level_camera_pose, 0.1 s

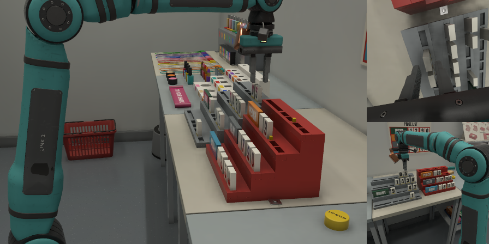R 214 252 1164, 0 100 0, -99 0 -11, 26. Camera 432, 0 31 95, 100 1 0
R553563541500600500401500489026

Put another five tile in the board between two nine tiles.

R554566541500600500401500489026
